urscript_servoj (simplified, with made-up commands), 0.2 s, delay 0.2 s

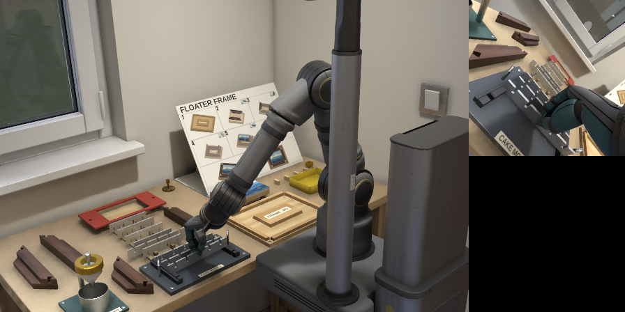R joints -88 9 -19 135 -64 40 117, 279 277 48, 8 -5 -100, 100 5 7, 0, tips 13 33 104, 17 46 105, 3 45 105. Torso joints 523. Base. Camera -700 928 749, 73 -58 -36, -63 -77 -4
servoj([-1.5319, 0.1596, -0.3295, 2.3500, -1.1108, 0.7041, 2.0481])
rq_move(255)
set_thumb([0.013, 0.033, 0.104])
set_index([0.017, 0.046, 0.105])
set_middle([0.003, 0.045, 0.105])
set_torso([0.523])
set_base([0.000, 0.000, 0.0000])

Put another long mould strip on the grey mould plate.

servoj([-1.5310, 0.1499, -0.3382, 2.3766, -1.1563, 0.6717, 2.1050])
set_thumb([0.014, 0.039, 0.102])
set_index([0.018, 0.043, 0.104])
set_middle([0.003, 0.043, 0.104])
set_base([0.000, 0.000, -0.0003])
